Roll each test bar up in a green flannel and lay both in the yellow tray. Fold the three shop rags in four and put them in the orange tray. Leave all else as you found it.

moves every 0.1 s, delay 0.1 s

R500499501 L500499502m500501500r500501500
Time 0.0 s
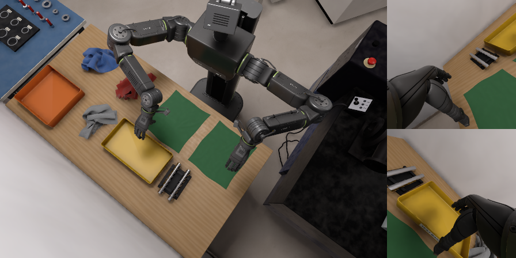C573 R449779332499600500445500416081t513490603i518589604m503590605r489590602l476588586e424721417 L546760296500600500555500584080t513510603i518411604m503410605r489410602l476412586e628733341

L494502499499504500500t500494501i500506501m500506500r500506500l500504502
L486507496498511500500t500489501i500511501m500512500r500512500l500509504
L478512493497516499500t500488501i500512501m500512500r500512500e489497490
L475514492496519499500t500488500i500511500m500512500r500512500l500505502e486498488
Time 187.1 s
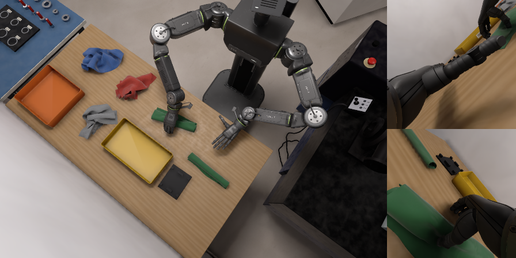C573 R476818349500600500466500406061t512502604i518575605m503577605r490577602l477578591e464744438 L542816330469591472567542561080t603497528i523378580m504371585r485378582l466396571e639756340

Rt500505500i500494500m500495500r500495500l500494501
Rt500505500i500494500m500495500r500495500l500495500
Rt500505500i500494500m500495500r500495500l500497500
Rt500506500i500495500m500495500r500495500l499500499
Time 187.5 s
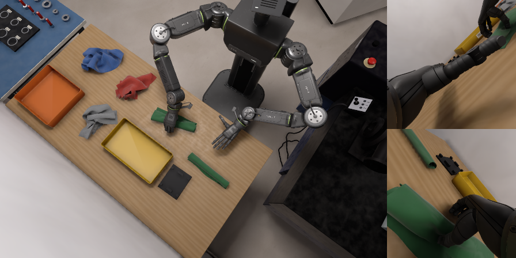C573 R476818349500600500466500406053t512504604i518568605m503571605r490572602l478570593e464744438 L542816330469591472567542561080t603497528i523378580m504371585r485378582l466396571e639756340

Ri500495500m500495500r500495500l499502498
Rt500506500i500496500m500495500r500495500
Rt500506500i500496500m500495500r500495500
Ri500496500m500495500r500495500l500498499
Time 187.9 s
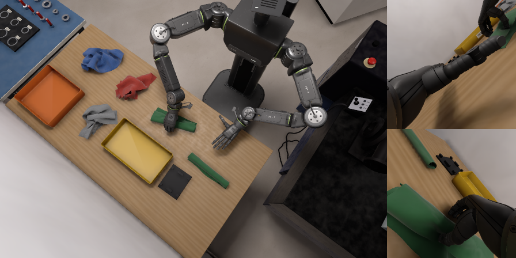C573 R476818349500600500466500406043t512507604i518561605m503564605r490565602l477570592e464744438 L542816330469591472567542561080t603497528i523378580m504371585r485378582l466396571e639756340

Rt501506500i500496500m500495500r500495500l500495500
Rt501506500i500496500m500495500r500495500l500494500
Ri500496500m500495500r500495500l500494500
Rt500506500i500496500m500495500r500495500l500494500
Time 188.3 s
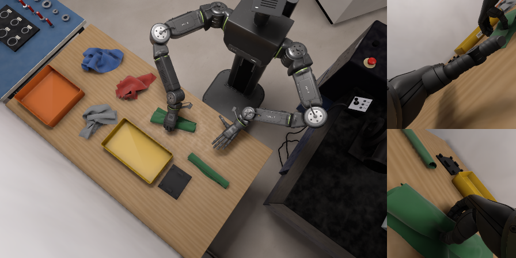C573 R476818349500600500466500406035t512510604i518557605m503559605r490559602l477566591e464744438 L542816330469591472567542561080t603497528i523378580m504371585r485378582l466396571e639756340

Rt500506500i500496500m500494500r500495500l500494500
Rt500506500i500496500m500494500r500495500l500495500
Rt500507500i500496500m500494500r500495500l500495500
Rt500502500i500496500m500494499r500495500l500495500
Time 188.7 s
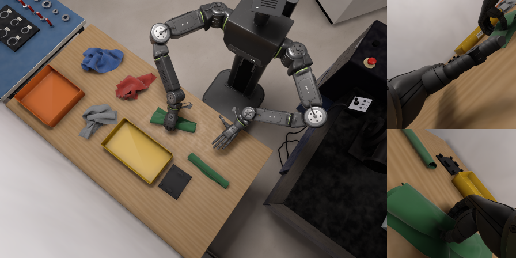C573 R476818349500600500466500406028t512512605i518553605m503553606r490553602l477558591e464744438 L542816330469591472567542561080t603497528i523378580m504371585r485378582l466396571e639756340

Ri500495500m500493499r500494500l500495500
Ri500495500m500493499r500494499l500495500
Ri500494500m500493499r500493499l500495500
Ri500494500m501492499r500493499l500495500 L500499501
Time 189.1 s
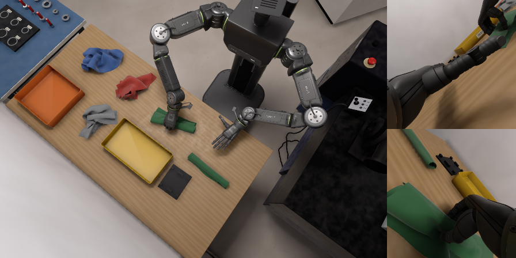C573 R476818349500600500466500406026t512510605i518549606m503548606r489549603l477552592e464744438 L542816330469591472567542561080t603497528i523378580m504371585r485378582l466396571e639756340

Ri500493499m501492499r500493499l500495500
Ri500492498m501491499r501493499l500495500
Rt501517498i499492497m500494497r501493499l501493500
Rt502534493i498485494m501491494l501494500
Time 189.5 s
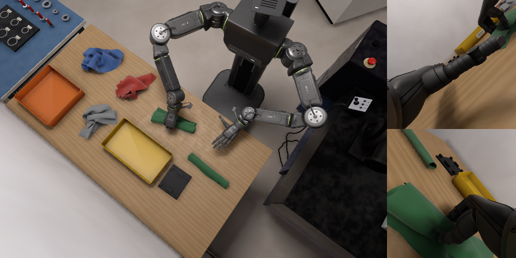C573 R476817349500600500466500406025t513506605i518544606m503543608r489544603l476545592e464744438 L542816330469591472567542561080t603497528i523378580m504371585r485378582l466396571e639756340

Rt504547484i497478488m501488491r502492496
Rt504549483i497477488m501487492r502491496
Rt504550482i495476487m501485492
Rt504550481i496475486m501484492r501492496
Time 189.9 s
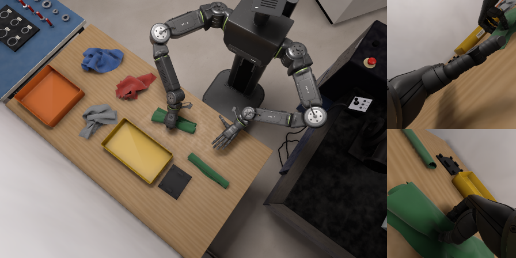C573 R476817349500600500466500406023t514508605i518544606m504543606r489543604l477540592e464744438 L542816330469591472567542561080t603497528i523378580m504371585r485378582l466396571e639756340

Ri496474486r502492496
Rt503551480
Rt503552480
hold
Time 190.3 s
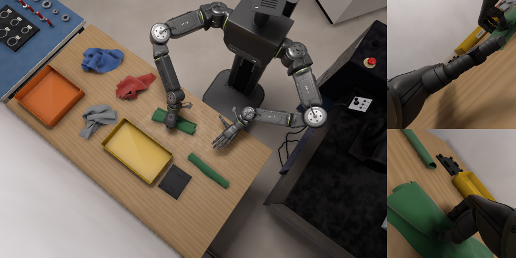C573 R476817349500600500466500406023t515508605i519544606m503542607r489542603l477540592e464744438 L542816330469591472567542561080t603497528i523378580m504371585r485378582l466396571e639756340

hold
hold
Rt502552479r501494497
hold
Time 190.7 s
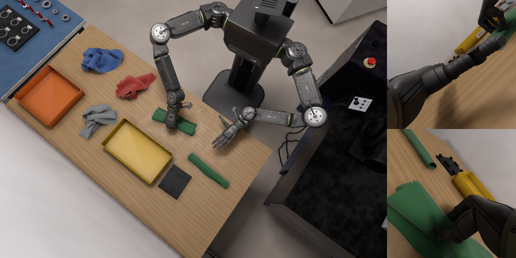C573 R476817349500600500466500406022t517508605i519545606m503542607r490540603l477540592e464744438 L542816330469591472567542561080t603497528i523378580m504371585r485378582l466396571e639756340

hold
Rt501552479
hold
hold
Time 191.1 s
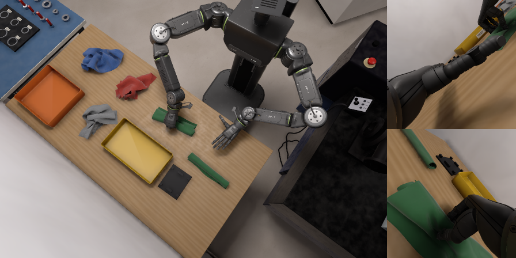C573 R476817349500600500466500406022t517509605i519545606m503542607r489540602l477540592e464744438 L542816330469591472567542561080t603497528i523378580m504371585r485378582l466396571e639756340

hold
hold
hold
hold
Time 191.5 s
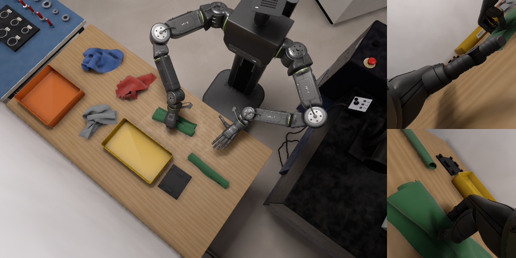C573 R476817349500600500466500406022t518509605i519545606m503542607r489540602l477540592e464744438 L542816330469591472567542561080t603497528i523378580m504371585r485378582l466396571e639756340

hold
hold
hold
hold
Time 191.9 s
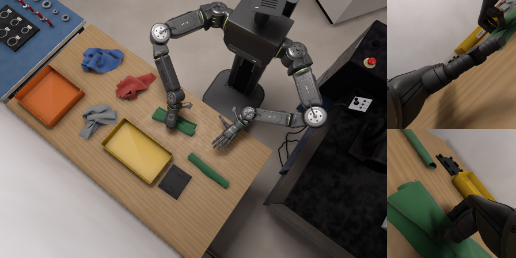C573 R476817349500600500466500406022t518509605i519545606m503542607r489540602l477540592e464744438 L542816330469591472567542561080t603497528i523378580m504371585r485378582l466396571e639756340

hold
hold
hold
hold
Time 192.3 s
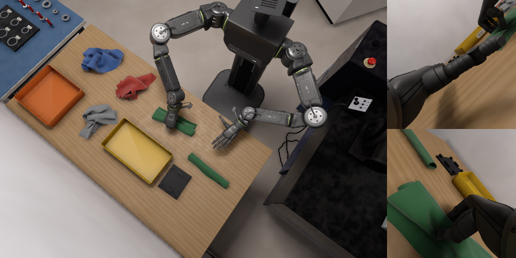C573 R476817349500600500466500406022t518509605i519545606m503542607r489540602l477540592e464744438 L542816330469591472567542561080t603497528i523378580m504371585r485378582l466396571e639756340

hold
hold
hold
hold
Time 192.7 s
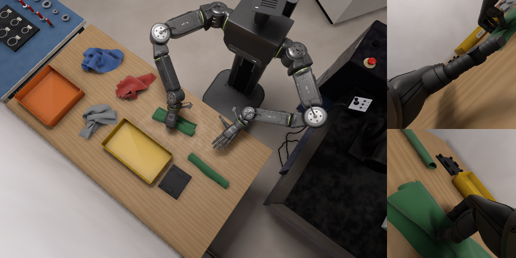C573 R476817349500600500466500406022t518509605i519545606m503542607r489540602l477540592e464744438 L542816330469591472567542561080t603497528i523378580m504371585r485378582l466396571e639756340

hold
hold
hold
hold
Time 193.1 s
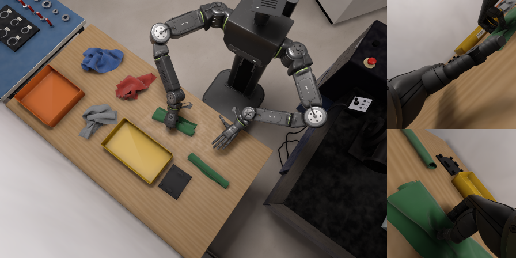C573 R476817349500600501466500406022t518509605i519545606m503542607r489540602l477540592e464744438 L542816330469591472567542561080t603497528i523378580m504371585r485378582l466396571e639756340

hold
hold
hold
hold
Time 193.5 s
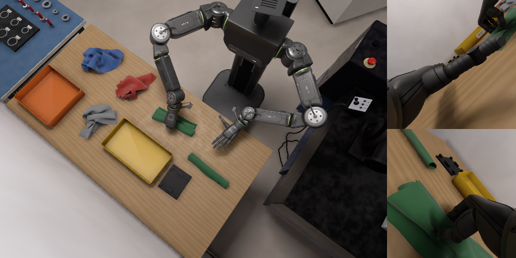C573 R476817349500600500466500406022t518509605i519545606m503542607r489540602l477540592e464744438 L542816330469591472567542561080t603497528i523378580m504371585r485378582l466396571e639756340

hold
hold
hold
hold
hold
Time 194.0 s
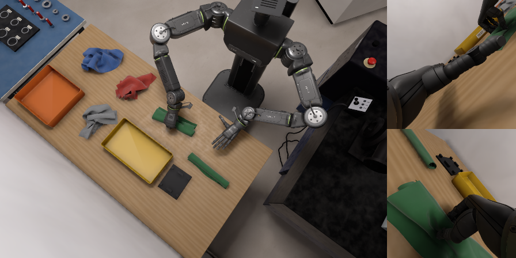C573 R476817349500600500466500406022t519509605i519545606m503542607r489540602l477540592e464744438 L542816330469591472567542561080t603497528i523378580m504371585r485378582l466396571e639756340

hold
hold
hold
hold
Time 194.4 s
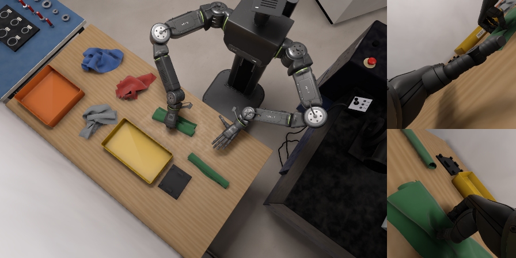C573 R476817349500600500466500406022t519509605i519545606m503542607r489540602l477540592e464744438 L542816330469591472567542561080t603497528i523378580m504371585r485378582l466396571e639756340

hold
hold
R500498501
R500496501
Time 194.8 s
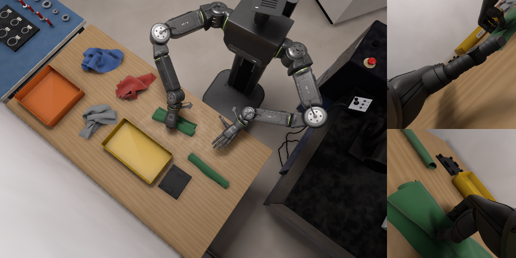C573 R476817349500600500466500406022t519509605i519545606m503542607r489540602l477540592e464744438 L542816330469591472567542561080t603497528i523378580m504371585r485378582l466396571e639756340

R500494500
R500491500
R501489501
R501489501
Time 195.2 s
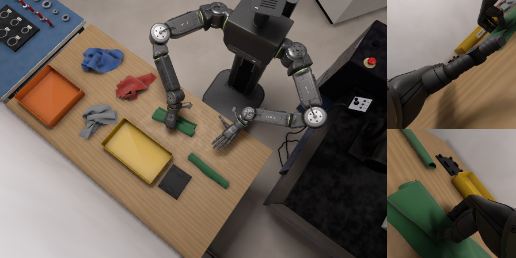C573 R476816349500600501466500406022t519509605i519545606m503542607r489540602l477540592e464743438 L541816330469591472567542561080t603497528i523378580m504371585r485378582l466396571e639756340

R501491501
hold
hold
hold
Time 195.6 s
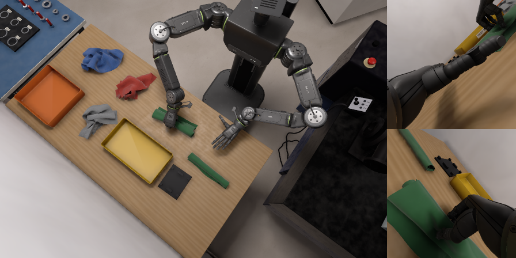C573 R476814349500600500466500406022t519509605i519545606m503542607r489540602l477540592e464742439 L541816330469591472567542561080t603497528i523378580m504371585r485378582l466396571e639756340

hold
hold
hold
hold
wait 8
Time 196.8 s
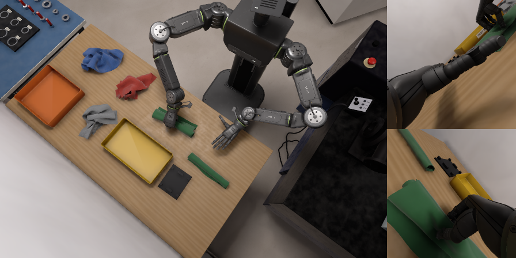C573 R476814349500600500466500406022t519509605i519545606m503542607r489540602l477540592e464742439 L541816330469591472567542561080t603497528i523378580m504371585r485378582l466396571e639756340

hold
hold
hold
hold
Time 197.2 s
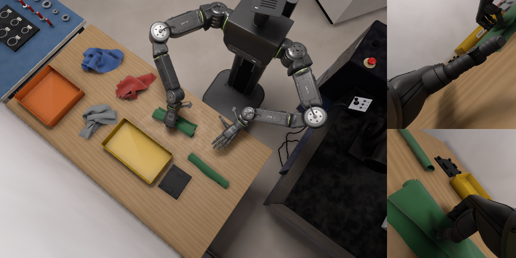C573 R476814349500600500466500406022t519509605i519545606m503542607r489540602l477540592e464742439 L541816330469591472567542561080t603497528i523378580m504371585r485378582l466396571e639756340

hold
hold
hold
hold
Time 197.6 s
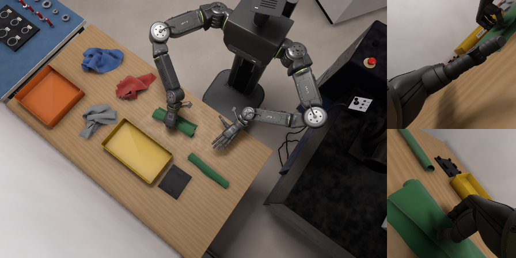C573 R476814349500600500466500406022t520509605i519545606m503542607r489540602l477540592e464742439 L541816330469591472567542561080t603497528i523378580m504371585r485378582l466396571e639756340

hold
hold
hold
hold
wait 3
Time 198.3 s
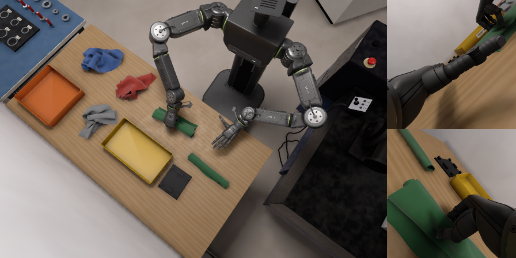C573 R476814349500600500466500406022t520509605i519545606m503542607r489540602l477540592e464742439 L541816330469591472567542561080t603497528i523378580m504371585r485378582l466396571e639756340

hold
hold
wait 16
R500493502500501500500
R499488502500502500500e501492500
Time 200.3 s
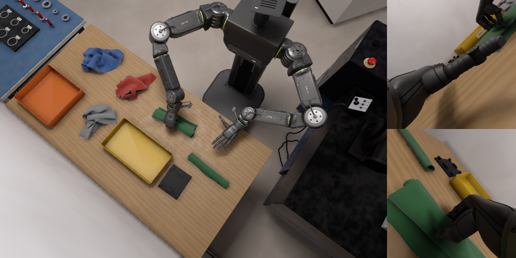C573 R476814349500600500466500406022t520509605i519545606m503542607r489540602l477540592e464742439 L541816330469591472567542561080t603497528i523378580m504371585r485378582l466396571e639756340

R499485502500503500500e502490498
R499484501500503500500
R498484501500504500500
R498483502500504500500
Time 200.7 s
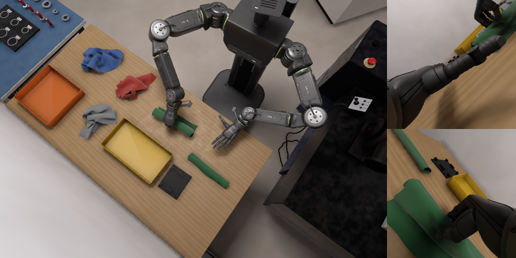C573 R476810349500600500463500407022t520509605i519545606m503542607r489540602l477540592e464739439 L541816330469591472567542561080t603497528i523378580m504371585r485378582l466396571e639756340

R498482502
R499481502500503500500
R499481503501503500500
R498480503500503500500
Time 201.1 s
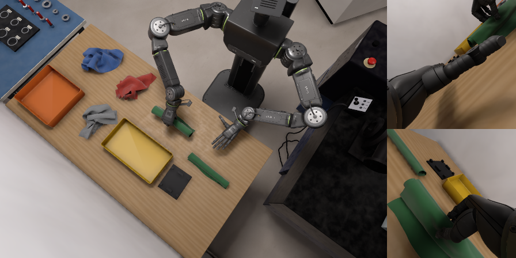C573 R475805349500600500459500409022t520509605i519545606m503542607r489540602l477540592e464737440 L541816330469591472567542561080t603497528i523378580m504371585r485378582l466396571e639756340

R498480503500503500500
R499481502500503500500
R500485502
hold
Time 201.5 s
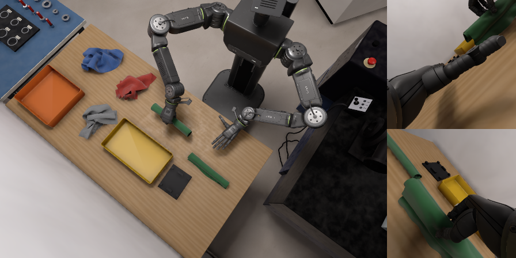C573 R474800350500600500456500410022t521509605i519545606m503542607r489540602l477540592e464734441 L541816330469591472567542561080t603497528i523378580m504371585r485378582l466396571e639756340

hold
R500497501
hold
hold
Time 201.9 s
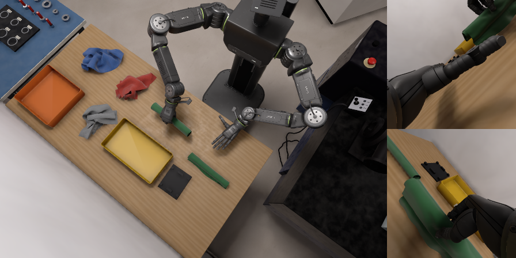C573 R474799350499600500456500410022t521509605i519545606m503542607r489540602l477540592e464733441 L541816330469591472567542561080t603497528i523378580m504371585r485378582l466396571e639756340

hold
hold
hold
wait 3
R496498496
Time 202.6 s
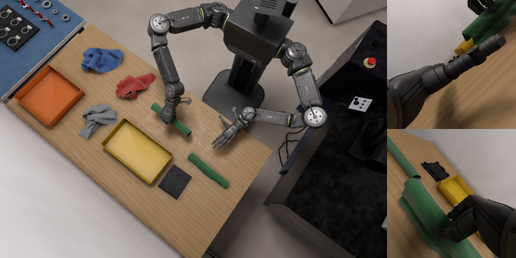C573 R474799350499600500456500410022t521509605i519545606m503542607r489540602l477540592e464734441 L541816330469591472567542561080t603497528i523378580m504371585r485378582l466396571e639756340

R491499490
R488500486
R488499486
R494501493
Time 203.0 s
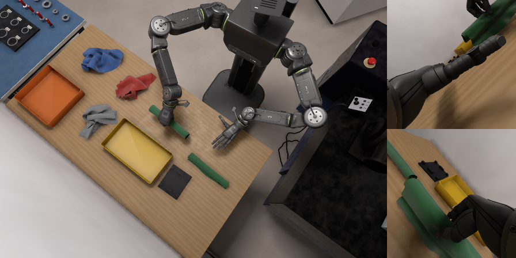C573 R470800345500600500456500410022t521509605i519545606m503542607r489540602l477540592e465735438 L541816330469591472567542561080t603497528i523378580m504371585r485378582l466396571e639756340

R501504502
R506508508
R508509510
R510510512
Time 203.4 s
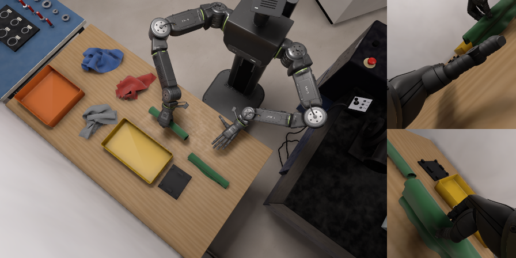C573 R471803346499600500456500410022t521509605i519545606m503542607r489540602l477540592e465736439 L541816330469591472567542561080t603497528i523378580m504371585r485378582l466396571e639756340

R512510515
R513511518
R514511519501500499500
R514511518
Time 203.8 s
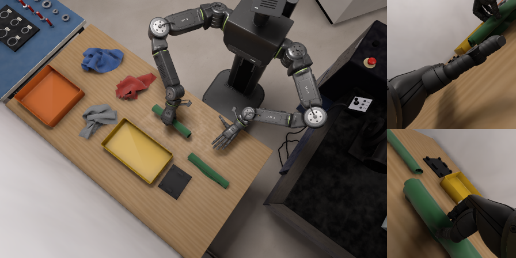C573 R475808351499600500456500410022t521509605i519545606m503542607r489540602l477540592e463738441 L541816330469591472567542561080t603497528i523378580m504371585r485378582l466396571e639756340

R515510518
R515509518e498503504
R514509518500500500500e498503504
R513507515e498503504
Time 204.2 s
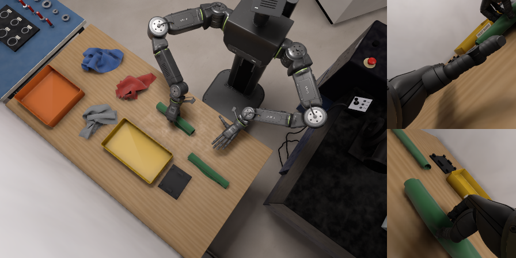C573 R479812357500600500456500410022t521509605i519545606m503542607r489540602l477540592e462739444 L541816330469591472567542561080t603497528i523378580m504371585r485378582l466396571e639756340

R511506513e499503502
R509504512e499503502
R508504511e499503502
R507503508e500502500
